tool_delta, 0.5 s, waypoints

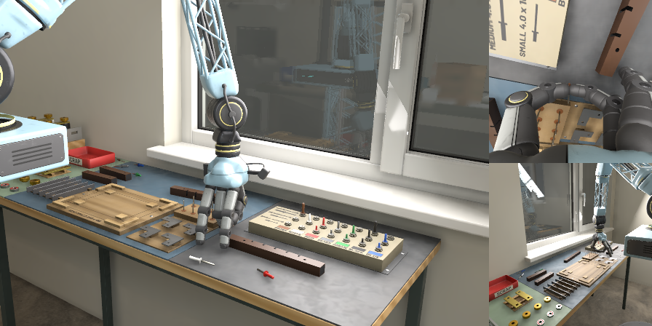R -23 489 1152, 5 100 -6, -41 -4 -91, 0, tips 0 -13 158, 30 95 176, 0 7 160, -30 97 175. Camera 509, 1 27 96, 100 -2 0

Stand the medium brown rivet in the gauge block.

R513525489505507500500t500504498i500500500m500493496r500497501
